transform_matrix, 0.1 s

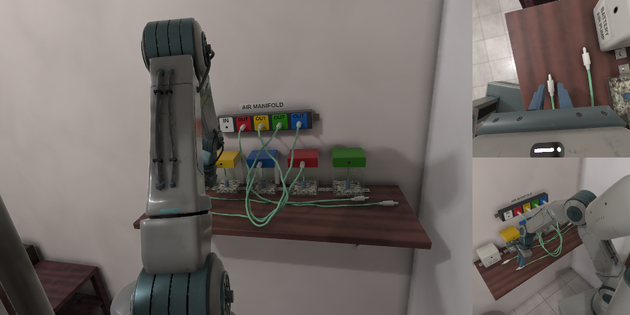R 424 354 46, -8 33 -94, 97 24 0, 25. Camera -108 -260 459, 73 59 -33, 59 -80 -12
matrix: -0.228 0.970 -0.084 0.424 0.911 0.243 0.332 0.354 0.343 0.000 -0.939 0.046; gripper: 0.025

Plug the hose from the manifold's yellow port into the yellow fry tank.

matrix: -0.246 0.965 -0.090 0.423 0.907 0.262 0.331 0.354 0.343 -0.001 -0.939 0.026
